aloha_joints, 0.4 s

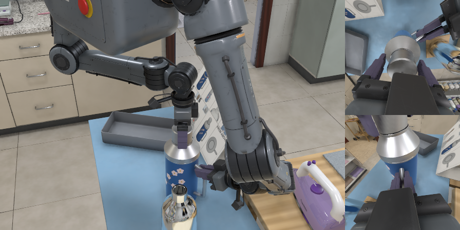R joints -4 28 -31 62 -66 15 -31, 202 -109 168, -8 90 -42, 100 9 0, 13. L joints -7 12 -59 107 -2 -93 20, 195 -26 267, 0 0 -100, -67 -74 0, 86. Torso joints 780. Base. Camera -444 -719 1030, 53 61 -59, 75 -66 -1
[-0.122, 0.205, -1.031, 1.866, -0.036, -1.627, 0.341, 0.91, -0.063, 0.486, -0.546, 1.083, -1.151, 0.264, -0.536, 0.14, 0.780, 0.000, 0.000, 0.000]

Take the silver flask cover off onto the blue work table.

[-0.122, 0.205, -1.031, 1.866, -0.036, -1.627, 0.341, 0.52, -0.062, 0.485, -0.547, 1.081, -1.152, 0.265, -0.537, 0.00, 0.780, 0.000, 0.000, 0.000]
